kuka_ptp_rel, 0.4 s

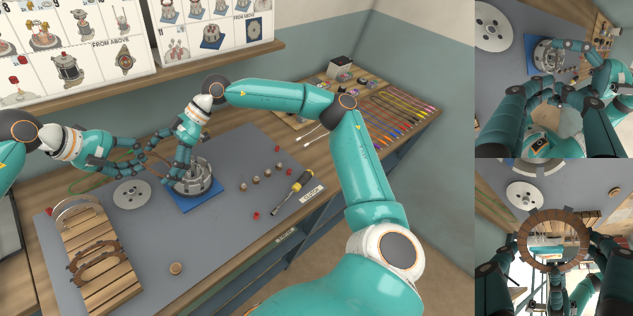R joints 129 64 -82 90 -46 57 48, 561 -5 198, 2 70 -71, -100 2 -1, 106, tips 0 -63 146, 12 61 147, -12 59 147. L joints 119 65 -61 87 -54 71 -38, 562 39 235, 1 -70 -71, 1 -71 70, 0, tips 0 8 145, 12 -7 147, -12 -8 146. Torso joints 345. Base. Camera 130 133 692, 50 -47 -73, -60 -79 9

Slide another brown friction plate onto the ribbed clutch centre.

R: PTP_REL {A1 0.00, A2 0.01, A3 -0.01, A4 0.06, A5 -0.02, A6 -0.04, A7 0.03}
R: GRIP(91.5)
R: SET_middle({middle_x 0.0, middle_y -3.3, middle_z 0.4})
L: GRIP(5.3)
L: SET_thumb({thumb_x 0.0, thumb_y 12.4, thumb_z 3.5})
L: SET_index({index_x 0.0, index_y -11.0, index_z 3.1})
L: SET_middle({middle_x 0.0, middle_y -10.2, middle_z 2.9})
